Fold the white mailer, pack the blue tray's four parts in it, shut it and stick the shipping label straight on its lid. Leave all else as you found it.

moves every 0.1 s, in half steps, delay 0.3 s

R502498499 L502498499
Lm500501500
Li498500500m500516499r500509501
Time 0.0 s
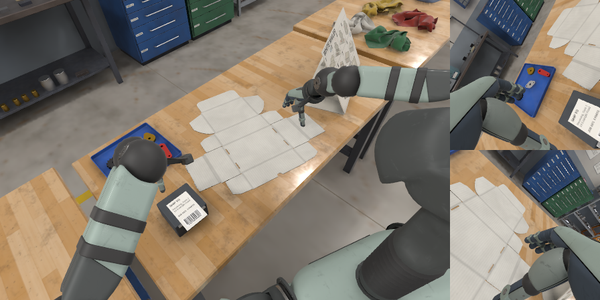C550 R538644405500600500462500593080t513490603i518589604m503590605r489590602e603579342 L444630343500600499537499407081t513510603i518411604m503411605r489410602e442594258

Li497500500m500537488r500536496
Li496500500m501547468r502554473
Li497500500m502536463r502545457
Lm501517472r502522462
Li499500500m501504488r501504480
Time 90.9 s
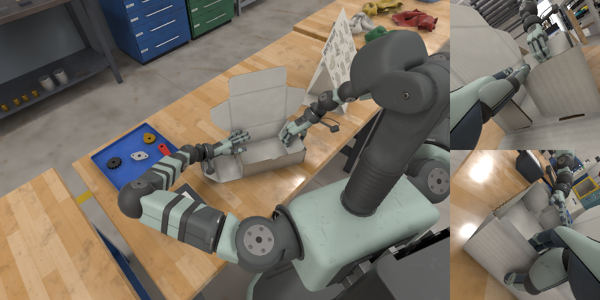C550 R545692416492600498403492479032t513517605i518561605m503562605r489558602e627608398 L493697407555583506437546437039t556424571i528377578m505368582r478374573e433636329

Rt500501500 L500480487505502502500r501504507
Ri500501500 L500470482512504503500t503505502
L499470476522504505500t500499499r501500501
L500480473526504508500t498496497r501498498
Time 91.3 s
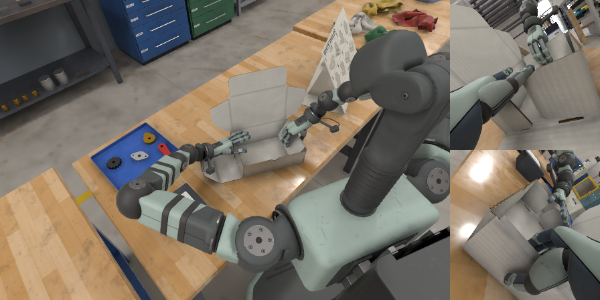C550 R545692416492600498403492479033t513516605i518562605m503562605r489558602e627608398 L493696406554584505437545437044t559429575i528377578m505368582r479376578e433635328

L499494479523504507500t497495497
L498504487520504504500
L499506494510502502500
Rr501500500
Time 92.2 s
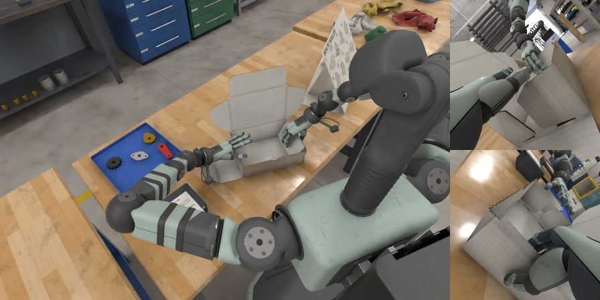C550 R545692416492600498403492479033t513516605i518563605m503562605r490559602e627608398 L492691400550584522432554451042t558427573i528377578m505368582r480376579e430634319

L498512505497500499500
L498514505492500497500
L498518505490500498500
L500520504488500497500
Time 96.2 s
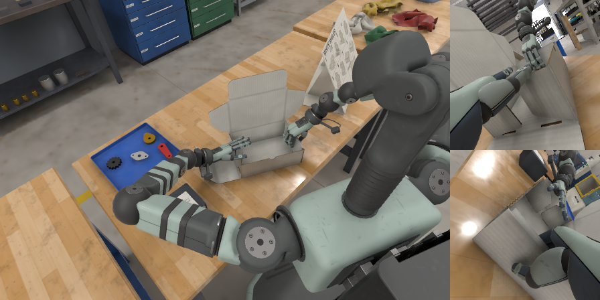C550 R547694416494600500402494479004t512533603i517549604m504550603r489551601e626608399 L493696399557582501435545439041t558427573i528377578m505368582r480375578e432635325

R505530497i500494498m499498499
Rt502512496
hold
Rt502512495r500499500
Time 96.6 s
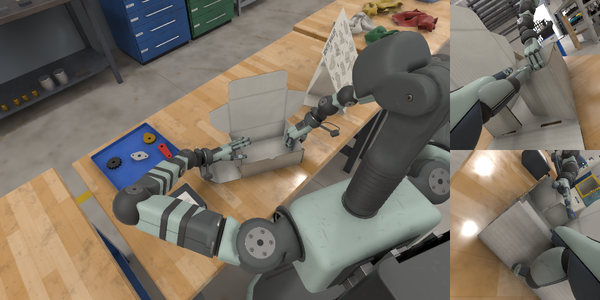C550 R547697416494600500403494479004t512533603i518549604m504550604r489551602e625610400 L493696399557582501435545439041t558426573i528377578m505368582r481376579e432635325

hold
Ri499495499 Lr497503502
Lr497503502
Lr496503502
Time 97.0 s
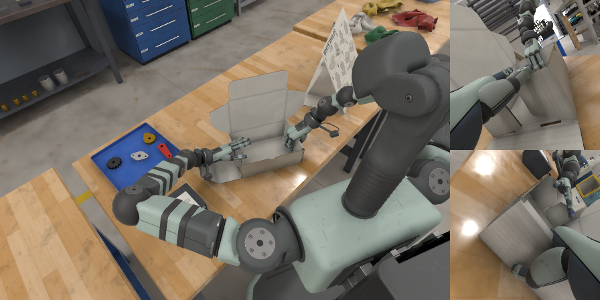C550 R547697416494600500403494478005t512532603i518548604m503550604r489551602e625610400 L493696399557582501436545438041t558426573i528377578m505368582r481376579e432635325

Lr496503501
R506524499 Lr496502499
Lr496501498
Lr497499496
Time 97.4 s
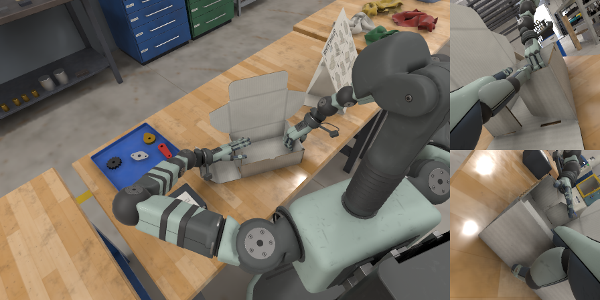C550 R547698416494600500403494478005t512532603i517549604m503550604r489551602e625610400 L493696399557582501436545439041t558426573i528377578m505368582r481377580e432635325

hold
Lt502508507
Rt502511497i500496498 Lt501508507r499500501
R506526499t502509497m500499500 Lt501508508r500501502
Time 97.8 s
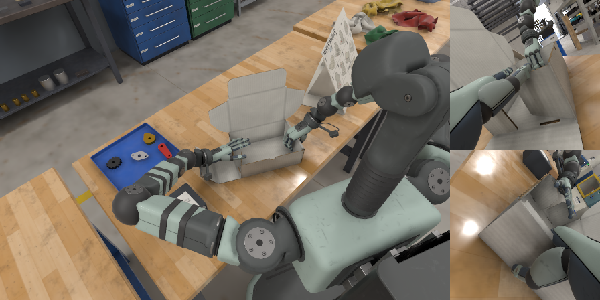C550 R547698416494600500403494478005t512532602i517549604m503550604r489551602e625610400 L493697399557582500436545438041t559426571i528377578m505368582r479378578e432635325

R508528498t502508498i500497499 Lr500501503
R509530500t502507498i500498499m501500500 Lt500508508r500502504
R509532500 Lt500508507r500503504
Rt501507498 L500522496496500502500r500503504
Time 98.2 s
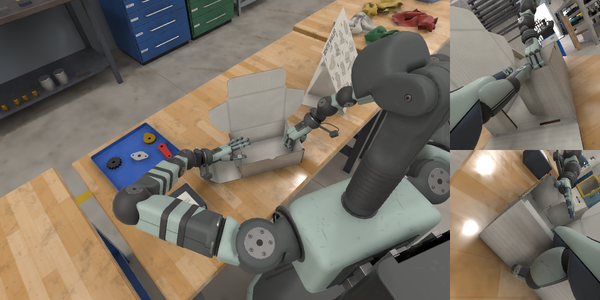C550 R547698416494600500403494478005t512531603i517548604m503550604r489551602e625610400 L493696399557582500436544437041t559426572i528377578m505368582r479375576e432635325

Ri500499500 Lt501508507r500502503
Rt501507498 Lt501508507r500501502
R511532499 Lt500507508
Rt501506498
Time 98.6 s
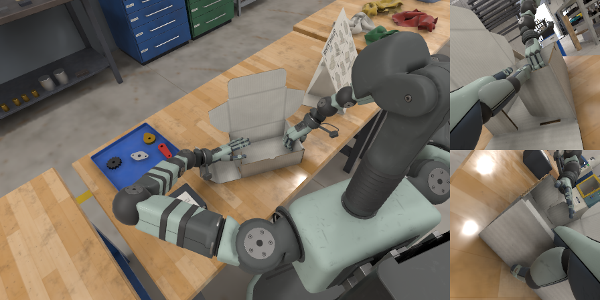C550 R547698416494600500403494478006t512531603i517549604m504550604r489550602e625610400 L493696399557582500436545438041t557426572i528377578m505368582r480377579e432635325

hold
Lt502509507
Lr499501501
hold
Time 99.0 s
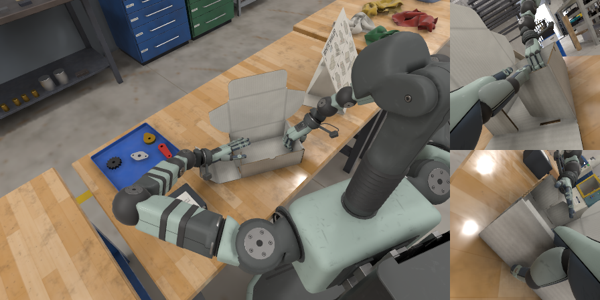C550 R547698416494600500403494478006t512530603i517549604m504550604r489550602e625610400 L492696398557582500436545438040t556426573i528377578m505368582r481376579e432635325

R509530500t501504499i500499500 Lt504510507
R508524498t500501500i500499500 Lr498500500
R506516499t500499500i500501500r500501500 Lt504510506
R504506498m500501500 Lt505510506
R502498499t500499500i500502500m500502500r500502500
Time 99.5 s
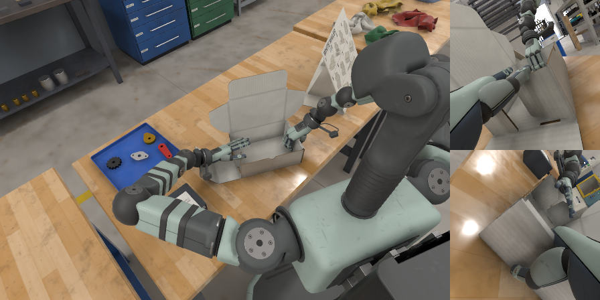C550 R547698416494600500403495478007t512530603i517549604m504550604r489550602e624610400 L492696399557582500436545438040t556425573i528377578m505368582r482376579e432635325

R501488497t500499500m500502500r500502500 Lr497502502
R499482498t500496500i500504500m500504500r500504500 Lt504509506
R499486498t500491501i500508501m500508501r500509500 Lt503508506
Rt501488501i500512501m500511501r500510500 Lr497501501
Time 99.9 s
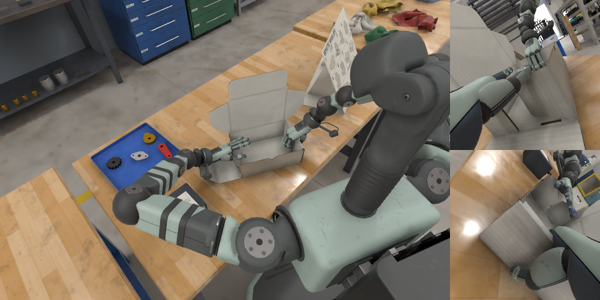C550 R547697416495600499402495479010t512529603i517551604m504552604r489552602e624609400 L493696399557582500436545438041t557426572i528377578m505368582r482375578e432635325

Rt501487501i500513501m500512501r500511500 Lr497501501
Rt500490500r500508500 Lt502507506
Rt500494500
Rt500497500r500503500 Lt501507506
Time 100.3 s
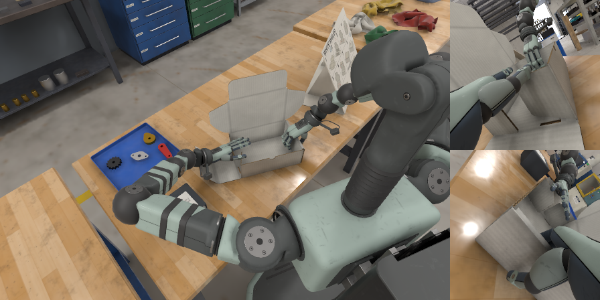C550 R547695416495600499402495479028t512519604i517560605m504561605r489561602e625608399 L493696399557582500436544438041t557426572i528377578m505368582r481376578e431635325

Rm499501500 Lt501506506
R500490500
R500462500501500497500 L500522496t501506506
R500436500e512472479 Lt500506506
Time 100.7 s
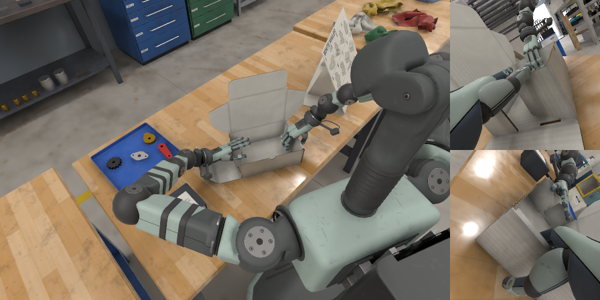C550 R547695416495600499402494479043t512512604i517567606m504567605r489568602e625608399 L493696399557582500436545438040t556426572i528377578m505368582r480376578e431635325

R500422500e514470473 Lt501506506
R489428496499500498500e500470478 Lt501506506r498502502
R460446486500498496500e471472492 Lt501506506
R433474477500496496500 Lt502507506
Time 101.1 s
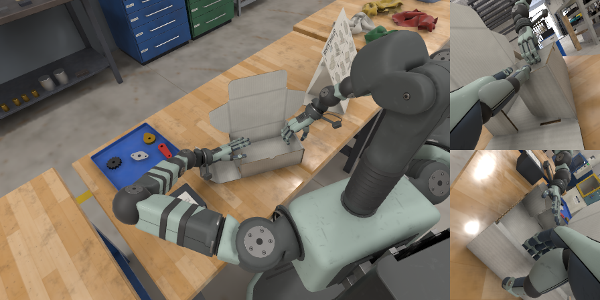C550 R547685416496600499402496479043t512511604i517567606m503567605r489568602e627604396 L493696399557582500436545438040t555425572i528377578m505368582r480376578e431635325

R420502472502496495500
R430528474503496496500
R459558484 Lt503507505
R489564496
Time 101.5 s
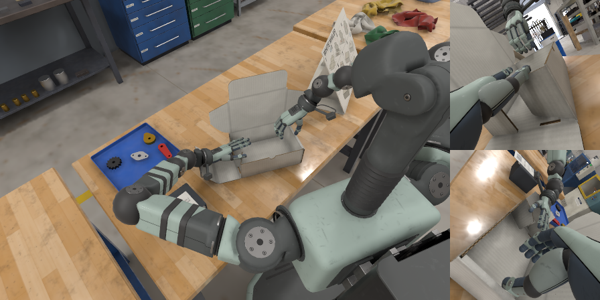C550 R537676412499600500403499477043t512511604i517567606m503567605r489568602e622598394 L493697399557582500436545438039t555425572i528377578m505368582r481376579e432635325

R502538499
Lr498500501
R502500499500500500500
hold
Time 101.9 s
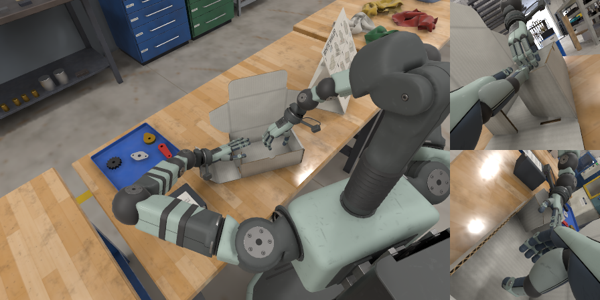C550 R529687409500600500403500476043t512511604i517567606m503567605r489568602e611601398 L493697399557582500436545438039t555424572i528377578m505368582r481376579e431635325

hold
R500500500
Lr499499499
R499508498 L503518492494500501500r499499498
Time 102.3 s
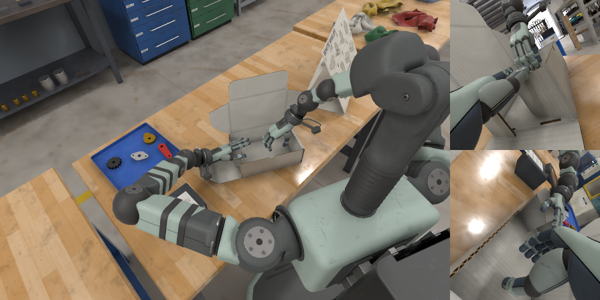C550 R530687409500600500403500476043t512511604i517567606m503567605r489568602e611601399 L493697399557582500436545438039t555424572i528377578m505368582r480377580e431635325

R501528497 L507510492487500500500t502506506
R502546499 L512504492483500497500r500499499
R502548499 L517498494483500497500t503506505
R502542499 L518488496486502498500t503505503
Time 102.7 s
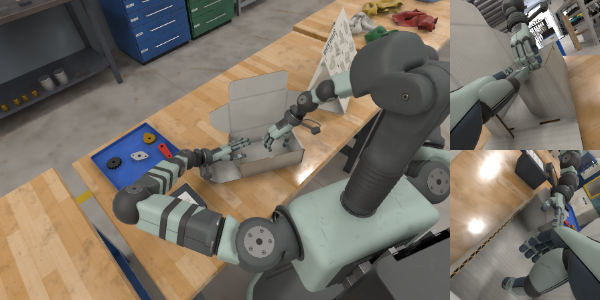C550 R529688409500600500403500476043t512511604i517567606m503567605r489568602e610602399 L493697399557582498436543436039t555425572i528377578m505368582r480376579e432635325

R501532497 L513472498t502504502
R501524497 L506450499t501499498
R504520498 L501426497t500496496r501500500
R505524497i500502500 L484420494504504503500e497470475
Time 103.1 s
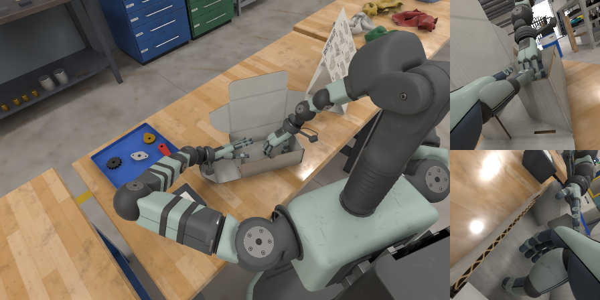C550 R529698409500600500403500476043t512511604i517567606m503567605r489568602e608607402 L496694398559580489437538432045t558431577i528377578m505368582r480375578e432634327

Ri501503500m501501500 L450432493515512508500t499497497r501500500e496474469
R506524499 L420450490524520513500e497476470
Ri501504500 L403466487528524517500
Rm500502501 L399478484531528518500
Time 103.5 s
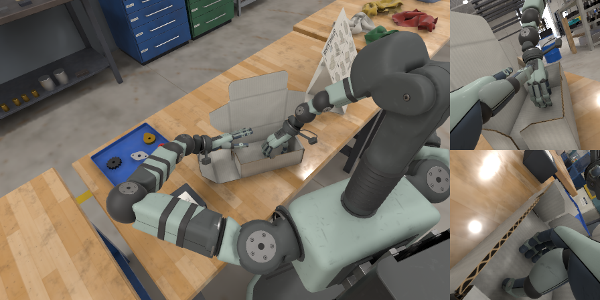C550 R529699409499600501403499476043t512510604i517565605m503567605r489568602e607608403 L493679397557581490434538435042t558428574i528377578m505368582r481376579e432628323

Rt500502501i500505501 L399482484531528518500
L403484487528526517500
Ri500506501 L414484488525522515500
L440488491519516511500
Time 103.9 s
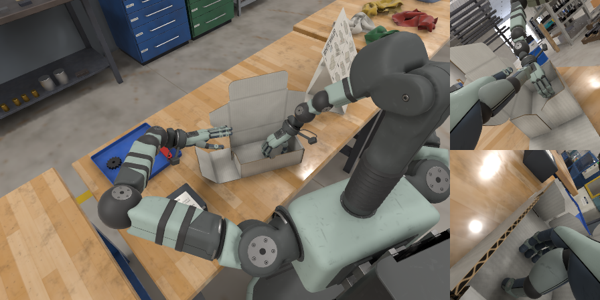C550 R529699409499600501403499476043t513510604i518565605m504567605r489568602e607608403 L471672394546589500419541458041t558427573i529377578m505368582r481377580e432622317

Rt500502500m500502501 L471496496510508506500
Ri500507501 L494500501
hold
Ri500508501m500503501
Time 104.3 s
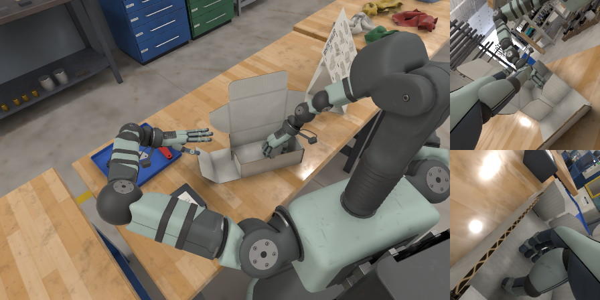C550 R529699409499600501403500476043t513511605i518566605m504567605r489568602e607608403 L454669392538592510411539478041t558427573i529377578m505368582r481377580e433617317

Rt500502500i500508500
hold
Ri500508500m499502500 L499502503
Ri500507500
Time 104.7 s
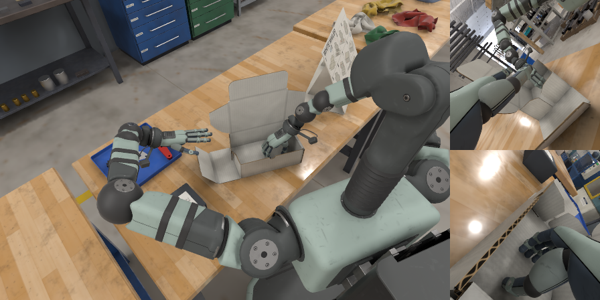C550 R529699409499600501403499475043t513511605i518566606m504568605r489568602e607608403 L454669392537592510410539478041t558427573i529377578m505368582r481377580e433617317

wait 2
Rm500502501 Lt501501501i500501501
Lt505513508i497506507m499504504r500500499
Ri501507500 Lt499540524i494514515m499512512r502504505
Lt476565531i491527522m499529520r505516515
Lt455569522i492527518m499529516r507526518
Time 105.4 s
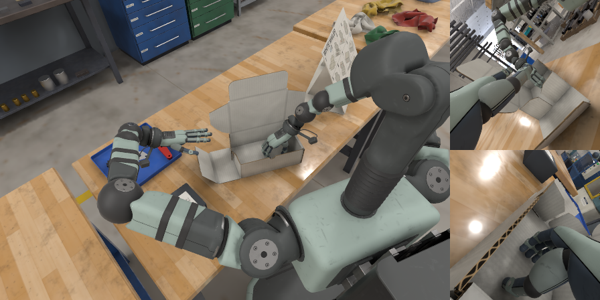C550 R529699409499600501403499475044t513511604i517568605m503568605r489568602e607608403 L454670392537592510410539478042t558427573i528378579m505368582r481377580e433617317

Lt459549509i495520511m499528511r506523514
Ri500504500m500502501 Lt472527499m499517504
Ri500503500 Lr502506502
Rt500503501 Lt494504499r501505501
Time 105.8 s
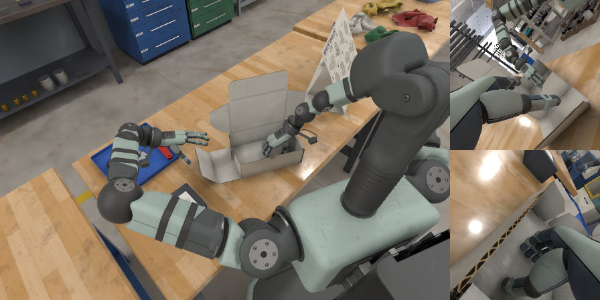C550 R529699409499600501403499476046t513511604i518570605m503568605r489568602e607608403 L454670392537592510410539478074t542484605i520402600m504393601r486392595e433617317

Ri500502501 L501502502t497497501i500508502m500504501r500507501
L503506501t498492501i500511501m500507500r500509500
Rt500504500i500499500m500500501 L503512501t499489501i500513501m500510500r500510500
Rt500509499i500496500m500498500 L500514500t500489500i500512500m500511500r500510500
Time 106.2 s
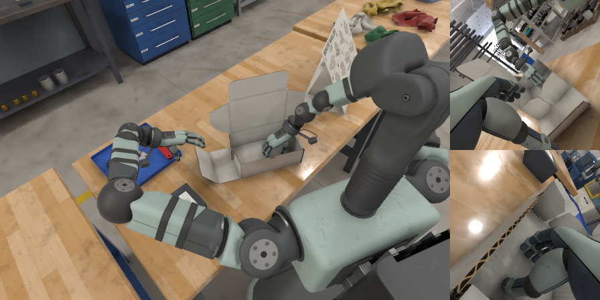C550 R529699409499600501403499476046t513510604i518570605m503568605r489568602e607608403 L454670392537592510410539478081t514510603i518411604m503410605r490408602e433617317

Rt501516497i499491499m500496499 L500516500t500489500i500511500m500511500r500510500
Rt501520497i499490499m500495499 L501516502t500490500i500511500m500511500r500511500
Rt501517497m500496499 L503518501t500489500i500505500m500511500r500511500
Rt501509499i500492499m500499500 L503518501t500496500i500505500m500505500r500510500
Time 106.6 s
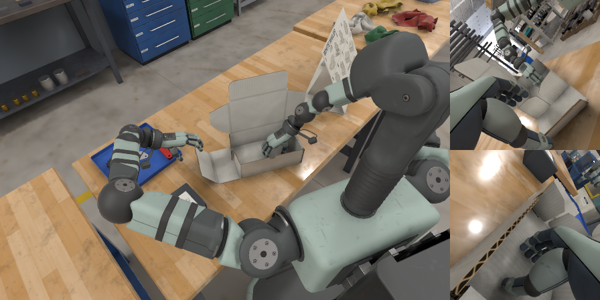C550 R529699409499600501403499476046t513510605i518570606m503567605r489568602e607608403 L454672392538592509410539478064t512499605i518425605m503420605r490420602e433618318

R509524500t501500500i500494500m500502500 L502516499t500497500m500505500r500505500
R512522501500502496500t500494501i500496500 L503514501t500497500m500504500r500503500
Rt500492502i500497501m500503501 L503514501t500495499i500503499m500502499
Rt500491502i500498501 L501514502t500501500i499500500m500501500
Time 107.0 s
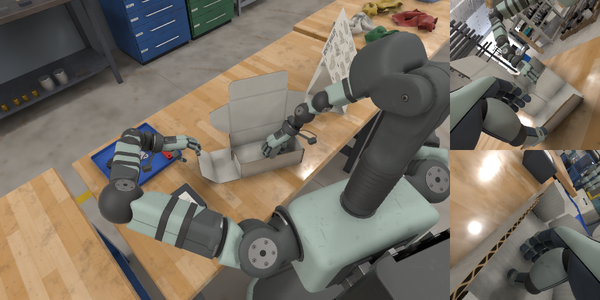C550 R528699408498600500403498475028t513524603i517567605m503563604r489568602e607609403 L454676392538592510411539478042t512488605i518434605m503432605r490433602e433619318

L503512501t500499500i500500501
Rt499490501i500499500m500502500 L503510501i500499500m500501500
L502508499
Ri500499500 Lm500501500
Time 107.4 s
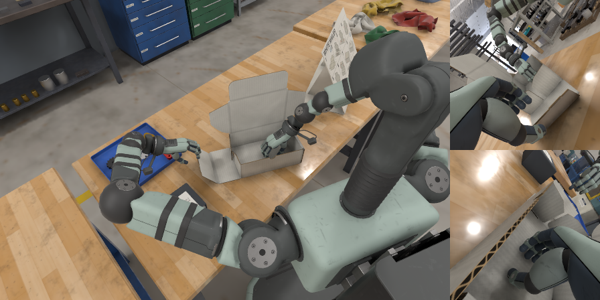C550 R528699409497600500403497476030t513523603i518567605m503565605r489568602e607609403 L454679392538592510411539478036t513485604i518438605m503435605r490435602e433620319

L503500501
Rt500492502
Ri500499500
hold
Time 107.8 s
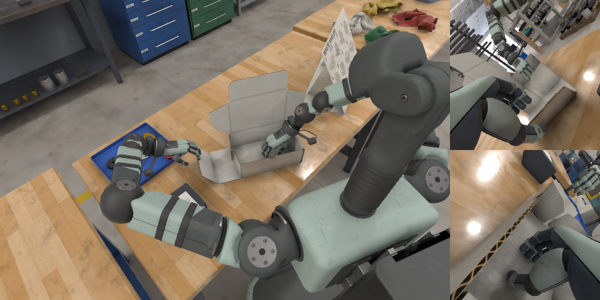C550 R528699409498600500403498476034t513520603i518567605m503566605r489568602e607609403 L454681392538592510411539478036t513485605i518437605m503436605r490435602e433621319

Ri500499500
hold
L503498501
hold
hold
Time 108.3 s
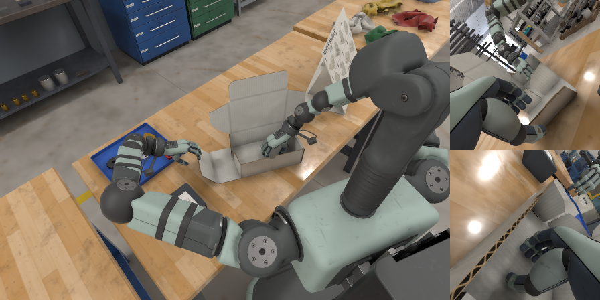C550 R528699409499600501403499476037t512518604i518568605m503567605r489568602e607608403 L454681392538592510411539478036t513485605i518437605m503436605r490435602e433621320

L514516502t500499500m500501500r500501500
L524532504t500495500i500503501m500504500r500505500
L528536507i500504501m500505500r500505500
L526534508t500495500i500504500m500505500r500505500
L523530507t500495500i500506500m500505500r500506500
